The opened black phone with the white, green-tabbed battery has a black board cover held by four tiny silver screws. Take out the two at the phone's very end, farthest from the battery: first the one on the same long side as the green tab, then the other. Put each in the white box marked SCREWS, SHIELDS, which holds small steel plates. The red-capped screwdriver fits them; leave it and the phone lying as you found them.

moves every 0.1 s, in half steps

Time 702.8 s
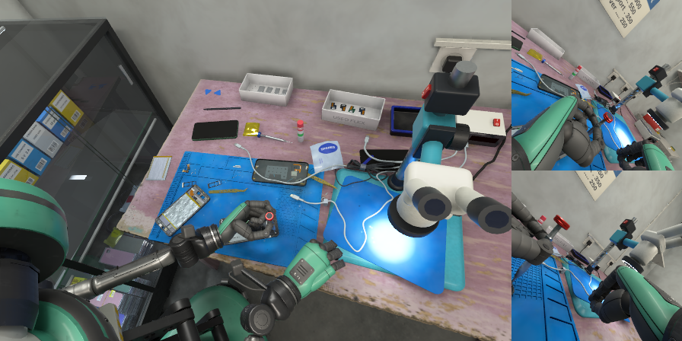C557 R517659292549579537555439556000t513540623i521548625m504550625r488551622l472553609e479638174 L490653306596514478478498403000t517462606i519446607m507455563r490457556l478459551e362634261

L500492503500502500500
L500488500500510500500
L499488498500518500500
Ri501503500 L500490500500526500500
Ri501503500 L501492502500534500500
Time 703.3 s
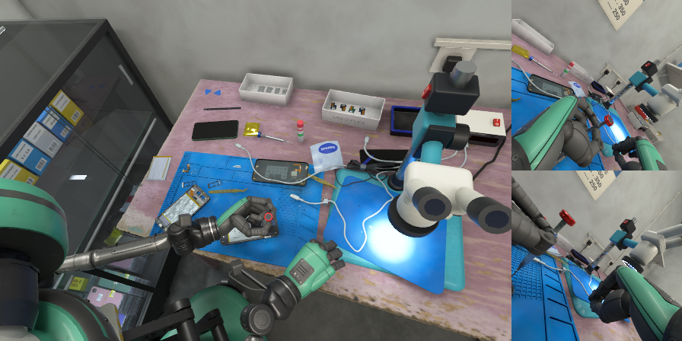C557 R517659292549579537555439556000t513540623i521548625m504550625r488551622l472553609e479638174 L490651306593514466466498406000t516462606i519446607m507455563r490457556l478459551e357633279

Ri501503500 L501496502500538500500
Ri500503500 L500500500500536500500
Ri500503500 L500498500500536500500
L500500500501538502500e512470590
L501500502501538502500
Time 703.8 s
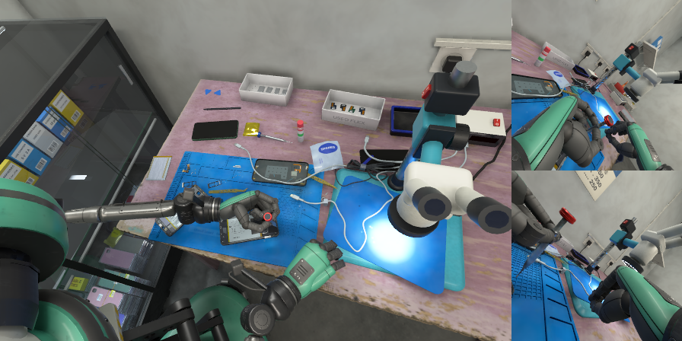C557 R517659292549579537555439556000t513540623i521548625m504550625r488551622l472553609e479638174 L489650305573514433433498426000t516462606i519446607m507455563r490457556l478459551e357626306

L501500502500536500500
L501498502500536500500
L500498500501536502500e531488544
L500500500501536502500
L500500500501538502500
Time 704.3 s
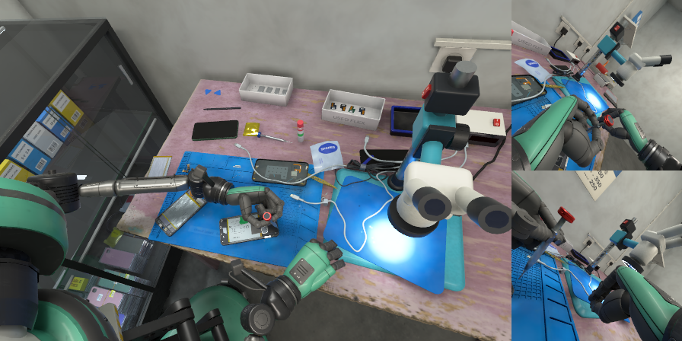C557 R517659292549579537555439556000t513540623i521548625m504550625r488551622l472553609e479638174 L488650304546514412412498453000t516462606i519446607m507455563r490457556l478459551e364622320

L501500502500538500500
L501500502500536500500
L503500500501536502500t504485492
L502498499501536502500
L500498500501536502500
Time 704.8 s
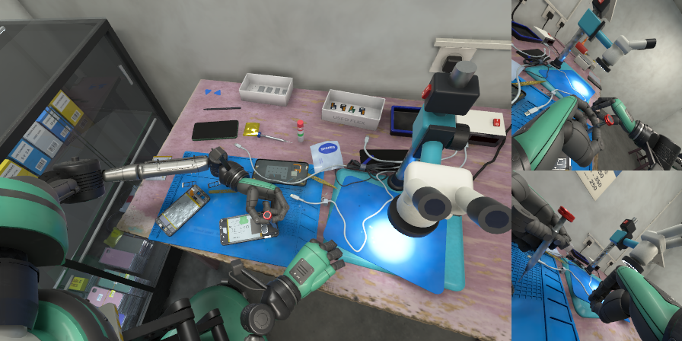C557 R517659292549579537555439556000t513540623i521548625m504550625r488551622l472553609e479638174 L488649304517514402402498483000t517462606i519446607m507455563r490457556l478459551e377622328

L500500500500536500500
Ri500502500 L503500500500536500500
L502500499501538502500e566498515
L502498499501538502500
L502498499500536500500
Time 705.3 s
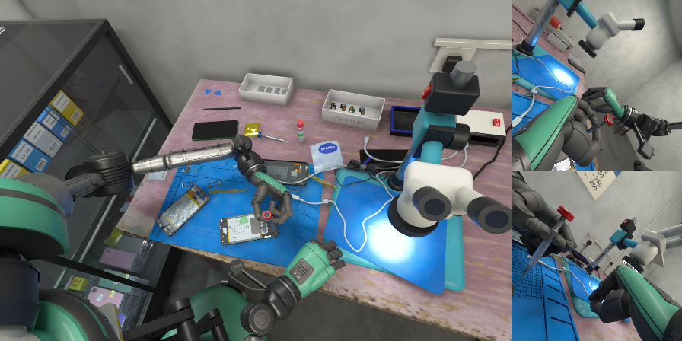C557 R517660292549579537556439556000t513540623i521548625m504550625r488551622l472553609e479638174 L487649304479513403402498521000t517462606i519446607m507455563r490457556l478459551e395622331

L502498499502536499500
L502498499502536499500
L500502500501528502500
Ri501503500 L499504498501520502500
Ri501503500 L499506498
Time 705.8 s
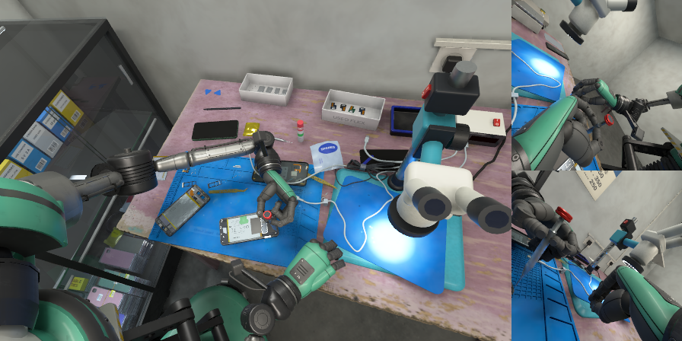C557 R517660292549579537556439556000t513540623i521548625m504550625r488551622l472553609e479638174 L486650304455514412411498545000t517462606i519446607m507455563r490457556l478459551e411622330

L500508500
Ri500503500 L500506500500500500500
Ri500503500 L500502500
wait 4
L500500500
hold
hold
hold
L497500500
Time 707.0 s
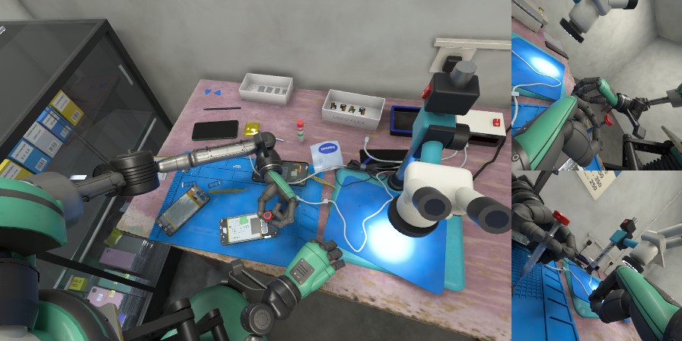C557 R517660292549579537555439556000t513540623i521548625m504550625r488551622l472553609e479638174 L486651304455514412411498545000t517462606i519446607m507455563r490457556l478459551e412622330

hold
L498502501
L498502501
L497500502
L496500501
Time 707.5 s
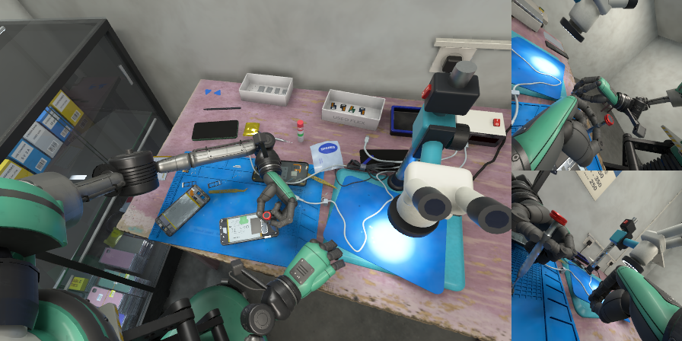C557 R517660292549579537555439556000t513540623i521548625m504550625r488551622l472553609e479638174 L485652304455514412411498545000t517462606i519446607m507455563r490457556l478459551e412622330

hold
hold
Ri500502500
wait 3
L500500503t504485491
hold
L500500503
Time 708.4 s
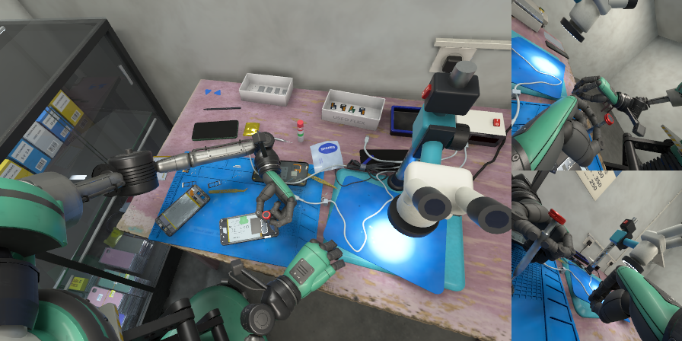C557 R517660292549579537555439556000t513540623i521548625m504550625r488551622l472553609e479638174 L485652304455514412411498545000t518462606i519446607m507455563r490457556l478459551e412622330

L500502503
Ri501503500
Ri501503500 L500502500
L500502497
Ri500503500 L502502496
